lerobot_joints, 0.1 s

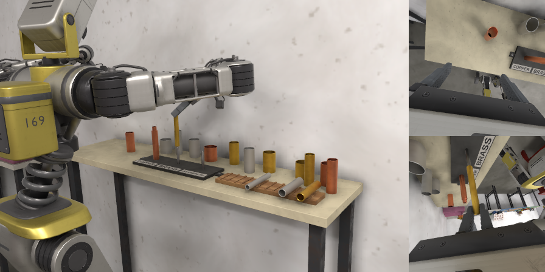R joints 94 34 -91 81 -41 76 -76, 449 -38 191, -34 67 -67, -89 -45 0, 15. L joints 103 73 -87 120 -86 95 -134, 389 304 191, 18 0 -98, -2 -100 0, 110. Torso joints 414. Base. Camera -481 -879 393, 77 60 -22, 61 -79 -4
{"right_j1.pos": 93.7, "right_j2.pos": 34.1, "right_j3.pos": -91.4, "right_j4.pos": 81.0, "right_j5.pos": -40.8, "right_j6.pos": 76.0, "right_j7.pos": -75.7, "right_grip.pos": 14, "left_j1.pos": 103.4, "left_j2.pos": 73.5, "left_j3.pos": -86.6, "left_j4.pos": 120.4, "left_j5.pos": -85.7, "left_j6.pos": 95.1, "left_j7.pos": -133.9, "left_grip.pos": 100, "t1.pos": 413.9, "forward.pos": 0.0, "left.pos": 0.0, "turn_left.pos": 0.0}

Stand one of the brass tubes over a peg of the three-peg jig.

{"right_j1.pos": 92.3, "right_j2.pos": 34.2, "right_j3.pos": -91.7, "right_j4.pos": 81.1, "right_j5.pos": -41.6, "right_j6.pos": 75.1, "right_j7.pos": -76.6, "right_grip.pos": 0, "left_j1.pos": 103.5, "left_j2.pos": 73.4, "left_j3.pos": -86.6, "left_j4.pos": 120.4, "left_j5.pos": -85.7, "left_j6.pos": 95.1, "left_j7.pos": -133.9, "left_grip.pos": 100, "t1.pos": 413.9, "forward.pos": 0.0, "left.pos": 0.0, "turn_left.pos": 0.0}
